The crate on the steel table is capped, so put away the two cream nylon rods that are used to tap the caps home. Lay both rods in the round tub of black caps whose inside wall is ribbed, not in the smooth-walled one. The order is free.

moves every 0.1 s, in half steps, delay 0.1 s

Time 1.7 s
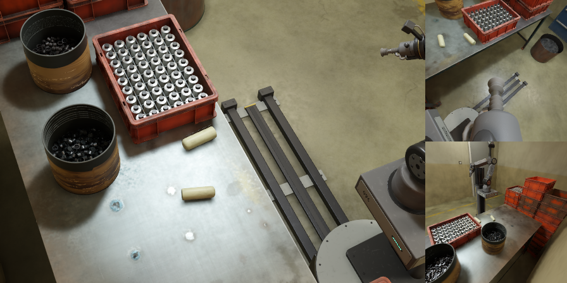C557 R630823538424557531512465593040e682775439

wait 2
R498504504502498496500
R495510508503492490500
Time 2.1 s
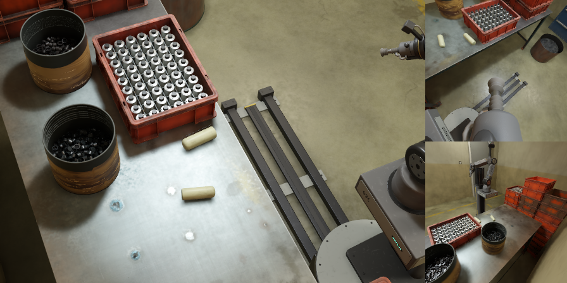C557 R630824539424557531511465593040e682775439

R491518515507488483500
R488524519510482477500e495486539
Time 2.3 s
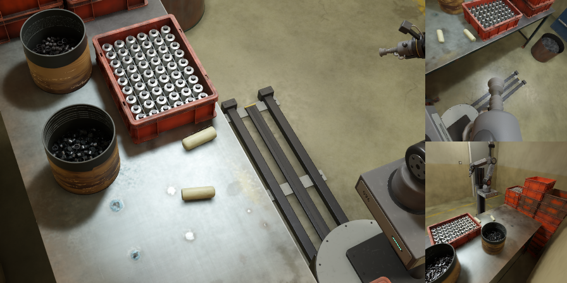C557 R630825540426560529506463593040e681774441

R482528524514476471500e492484549
R478534530517472466500e483480558
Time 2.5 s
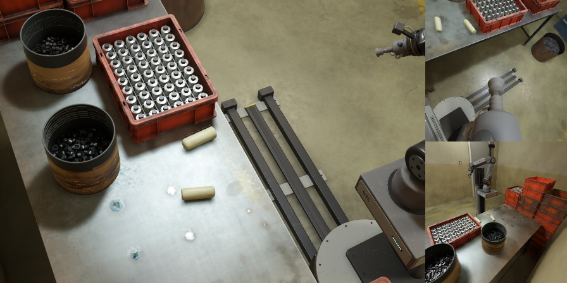C557 R628828542430566526495459591040e680773445

R473542534519466460500e475480564
R467546537522458456500e466482573
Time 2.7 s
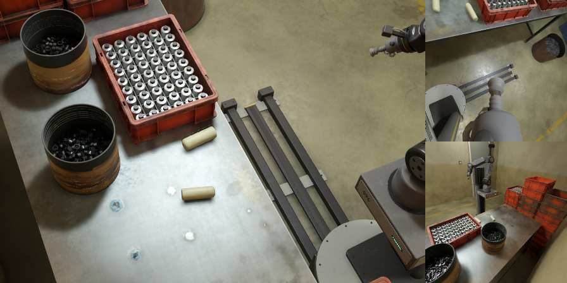C557 R625832546437574523478454586040e679770452

R461548541524452454500e454486576
R453552544528446450500e442490577
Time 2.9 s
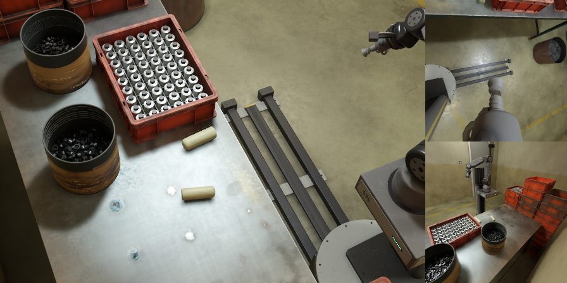C557 R621837550447582520456453576040e675768460

R442556545532438447500e430496578
R431558544532430447500
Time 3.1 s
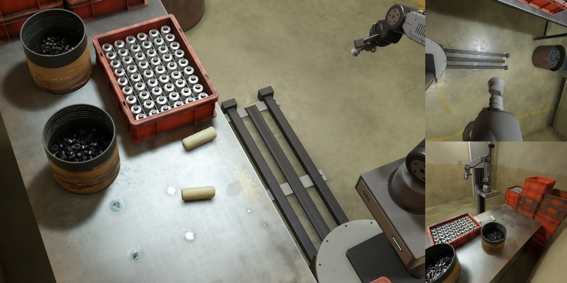C557 R616844555460590519431457559040e668767469

R419560543534424447500
R407560538536416445500
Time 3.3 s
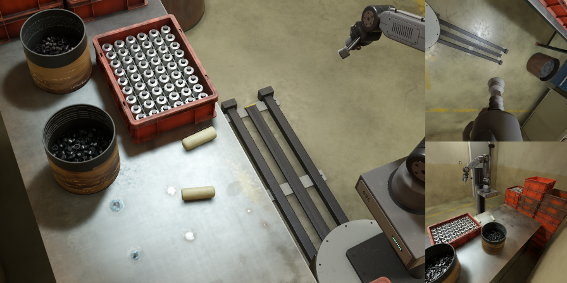C557 R608850560474594520410468531040e659767477

R394562531536412445500e389528543
R383564522536410447500e380538528
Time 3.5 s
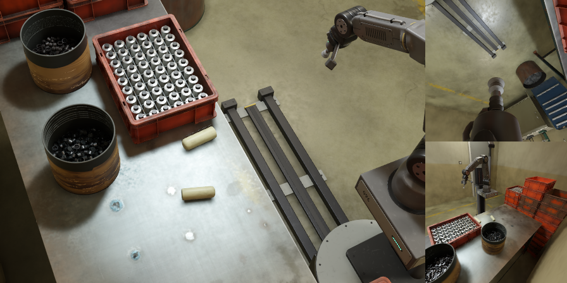C557 R597857564486596526401487496040e649769485

R370564507536406447500e381546514
R363566493534404447500e384554502
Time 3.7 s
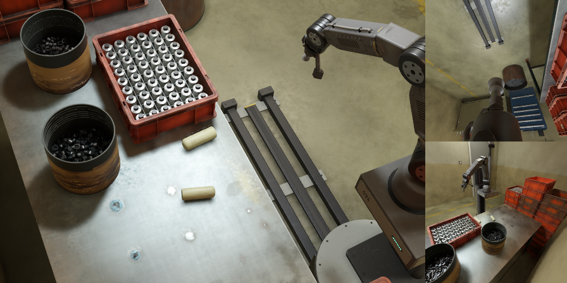C557 R583864566495593536408510461040e635774488

R358570478534404449500e389562487
R356574462532404453500e395568473
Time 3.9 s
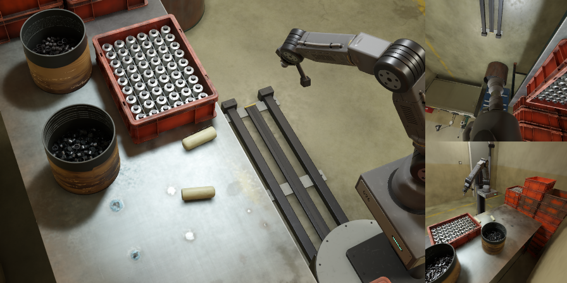C557 R568872565499589546433533434040e622780489

R361574445532406453500e404572462
R368574433530410455500e416574455
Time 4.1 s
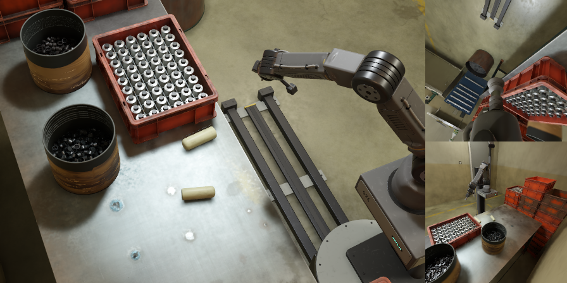C557 R552880561496583555468552420040e610787486

R377576422529414459500
R391576415527420464500
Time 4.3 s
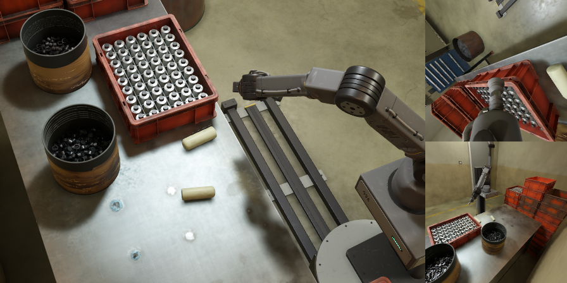C557 R537889553490578562506563422040e601796482

R404572412525426466500
R419568414522434470500
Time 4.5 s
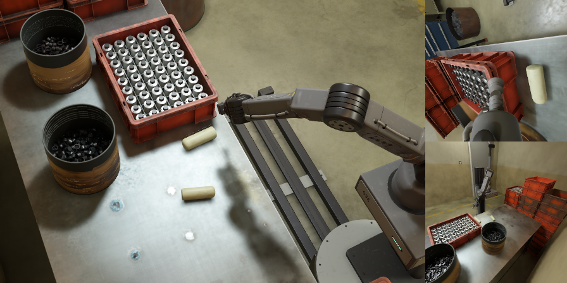C557 R525897543481574565537567435040e593804476

R435562419520442474500
R450554428518452478500
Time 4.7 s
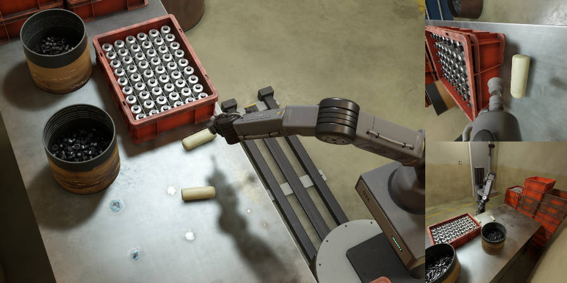C557 R517905533473571565559566452040e589811471

R461544437515462483500
R472534452509470487500
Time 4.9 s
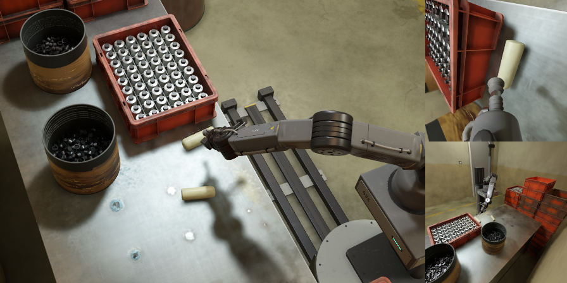C557 R511910526468569565571563468040e586817466

R483524469505480492500
R493512485504490496500
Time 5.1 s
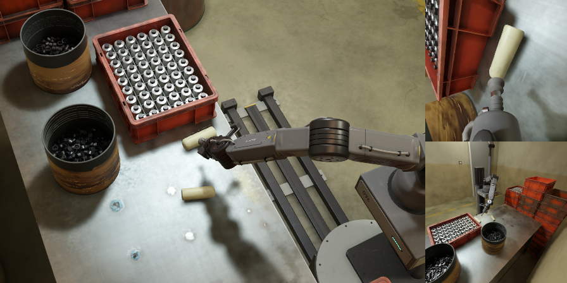C557 R509914521465569564576560477040e585820463

R498504494
hold
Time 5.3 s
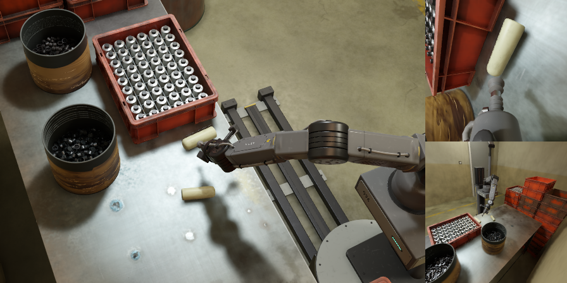C557 R508915520464568564578560480040e584822462

hold
R493516513500500500460
R486534525500502500500
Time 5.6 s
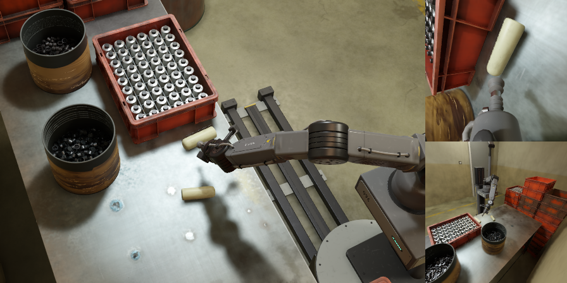C557 R508915520464568564578560480040e584822462

R484540529
R484536525
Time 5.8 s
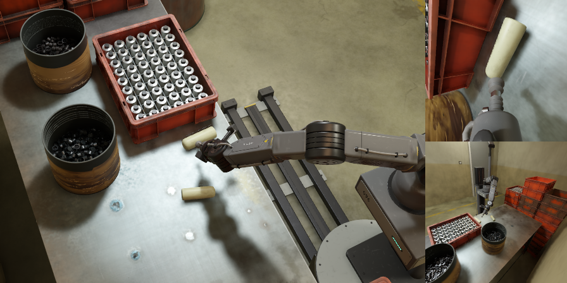C557 R506918522464568564578560480040e583826464

R486528523
R490522519
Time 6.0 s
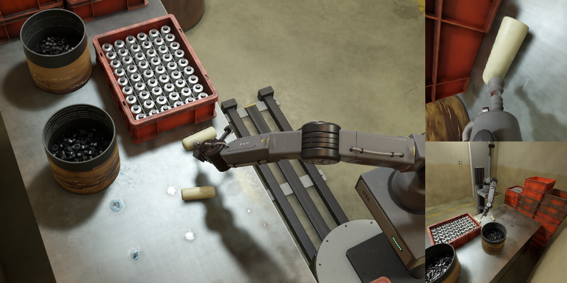C557 R505922525465568564578560479000e581830467

R495514512
R497506506500500502500
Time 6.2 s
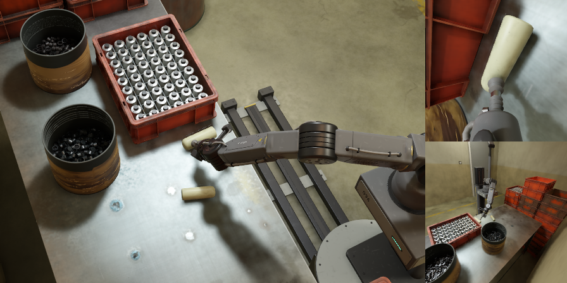C557 R503925528465568564578560479000e581834469

R498504504
R498506504
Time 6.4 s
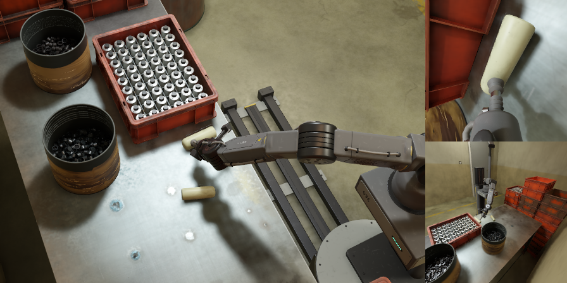C557 R503925528464568564577560480000e581834469

R498508504
R498510504
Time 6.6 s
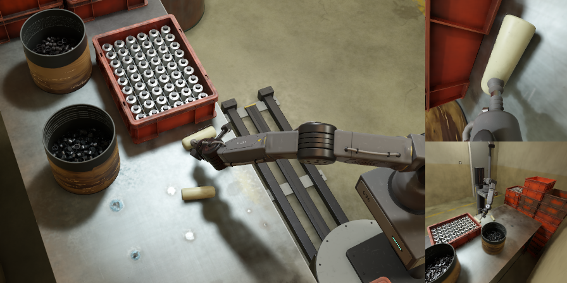C557 R503925529464568564577560480000e580835470

R498510504
R498510504
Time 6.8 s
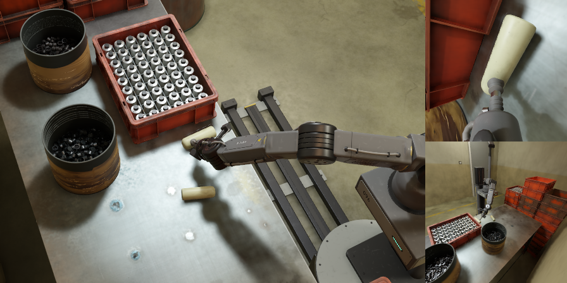C557 R503925529464568564577561480000e580835470

hold
hold
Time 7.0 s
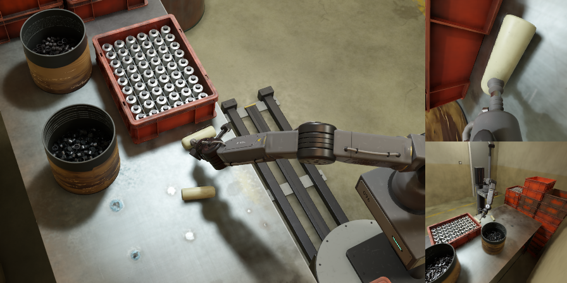C557 R502926529464568564577561480000e580835470

R502500500
R504492496
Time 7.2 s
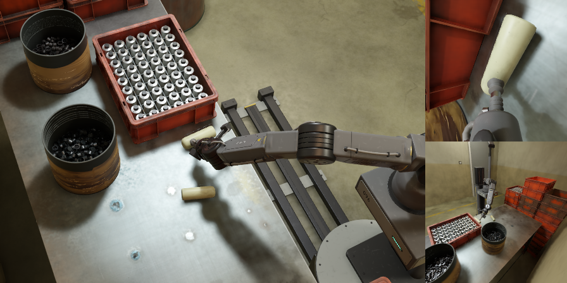C557 R502926529464568564577561480000e580835470

R503484494
R501476492498498500500
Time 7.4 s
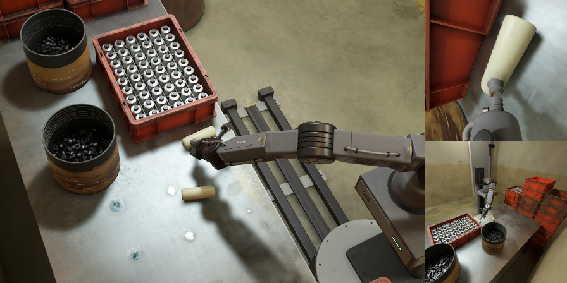C557 R503925529464568564577560479000e581834470

R501468486498496502500
R502458480496492502500
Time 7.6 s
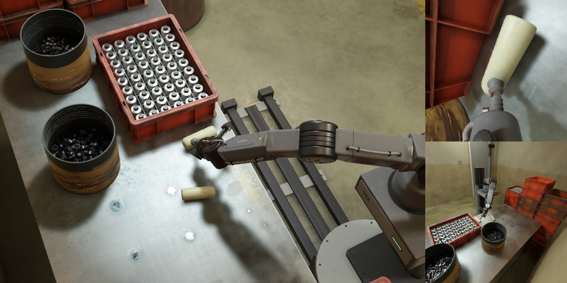C557 R503923528464568563577560479000e581832469

R502444474496490502500
R502436472494490504500
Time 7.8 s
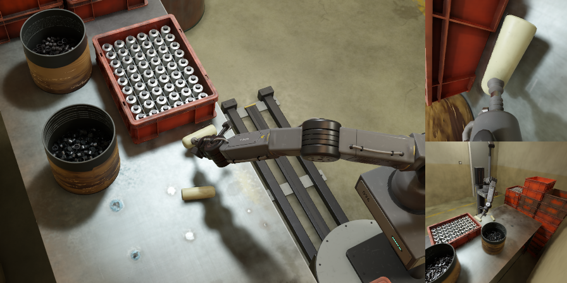C557 R503918526461569561577561481000e582827468

R502444474494490504500
R502460482496492502500
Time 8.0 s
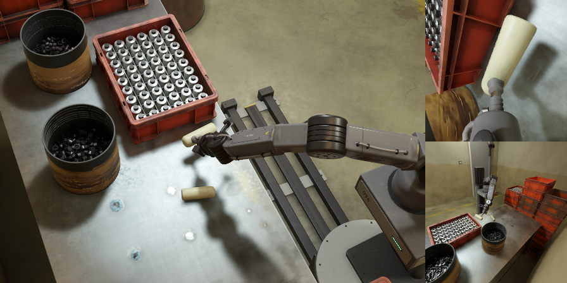C557 R503911522457569558577562483000e585820466

R501480492
R500494498
